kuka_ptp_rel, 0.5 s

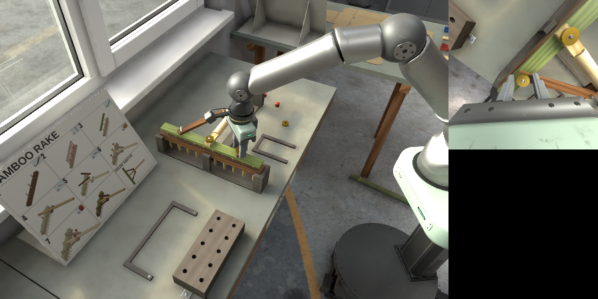R joints 5 41 -6 80 5 59 -27, 638 -90 133, 0 0 -100, 27 -96 0, 35. Torso joints 475. Camera 743 625 878, -6 -69 -72, -100 8 0

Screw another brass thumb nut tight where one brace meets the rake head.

PTP_REL {A1 8.45, A2 -0.07, A3 13.26, A4 0.23, A5 -10.10, A6 -0.05, A7 -49.66}
